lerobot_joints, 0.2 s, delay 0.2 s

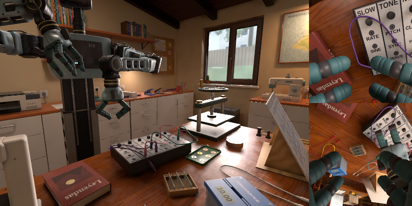R joints 94 62 -77 127 91 -78 -66, 439 -139 1146, 32 30 -90, -68 73 0, 47, tips 19 -32 131, 19 31 131, -19 32 131, -19 -32 131. L joints 72 15 -86 89 -107 89 143, 447 -3 948, 0 0 -100, 34 94 0, 20, tips 19 18 109, 19 -18 109, -19 -17 109, -19 18 109. Torso joints 773. Base. Camera 1063 -270 1135, -78 60 -18, 61 79 -1
{"right_j1.pos": 93.8, "right_j2.pos": 62.1, "right_j3.pos": -77.2, "right_j4.pos": 127.5, "right_j5.pos": 90.9, "right_j6.pos": -77.8, "right_j7.pos": -66.0, "right_grip.pos": 42, "right_thumb_x.pos": 18.6, "right_thumb_y.pos": -32.2, "right_thumb_z.pos": 131.0, "right_index_x.pos": 18.6, "right_index_y.pos": 31.3, "right_index_z.pos": 130.8, "right_middle_x.pos": -18.6, "right_middle_y.pos": 31.8, "right_middle_z.pos": 130.9, "right_ring_x.pos": -18.6, "right_ring_y.pos": -31.8, "right_ring_z.pos": 131.0, "left_j1.pos": 72.5, "left_j2.pos": 15.3, "left_j3.pos": -85.7, "left_j4.pos": 88.8, "left_j5.pos": -107.0, "left_j6.pos": 89.1, "left_j7.pos": 143.0, "left_grip.pos": 18, "left_thumb_x.pos": 18.6, "left_thumb_y.pos": 17.7, "left_thumb_z.pos": 109.2, "left_index_x.pos": 18.6, "left_index_y.pos": -18.3, "left_index_z.pos": 109.0, "left_middle_x.pos": -18.6, "left_middle_y.pos": -17.5, "left_middle_z.pos": 108.7, "left_ring_x.pos": -18.6, "left_ring_y.pos": 17.8, "left_ring_z.pos": 108.8, "t1.pos": 773.3, "forward.pos": 0.0, "left.pos": 0.0, "turn_left.pos": 0.0}

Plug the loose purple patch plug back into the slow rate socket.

{"right_j1.pos": 93.9, "right_j2.pos": 62.1, "right_j3.pos": -77.2, "right_j4.pos": 127.5, "right_j5.pos": 90.9, "right_j6.pos": -77.8, "right_j7.pos": -66.0, "right_grip.pos": 42, "right_thumb_x.pos": 18.6, "right_thumb_y.pos": -32.5, "right_thumb_z.pos": 131.1, "right_index_x.pos": 18.6, "right_index_y.pos": 31.7, "right_index_z.pos": 130.9, "right_middle_x.pos": -18.6, "right_middle_y.pos": 32.8, "right_middle_z.pos": 131.1, "right_ring_x.pos": -18.6, "right_ring_y.pos": -32.6, "right_ring_z.pos": 131.1, "left_j1.pos": 65.2, "left_j2.pos": 6.8, "left_j3.pos": -88.7, "left_j4.pos": 72.1, "left_j5.pos": -113.5, "left_j6.pos": 80.9, "left_j7.pos": 155.9, "left_grip.pos": 18, "left_thumb_x.pos": 18.6, "left_thumb_y.pos": 17.8, "left_thumb_z.pos": 109.3, "left_index_x.pos": 18.6, "left_index_y.pos": -18.5, "left_index_z.pos": 109.1, "left_middle_x.pos": -18.6, "left_middle_y.pos": -17.7, "left_middle_z.pos": 108.8, "left_ring_x.pos": -18.6, "left_ring_y.pos": 18.0, "left_ring_z.pos": 108.9, "t1.pos": 773.3, "forward.pos": -0.2, "left.pos": -0.1, "turn_left.pos": 0.0}
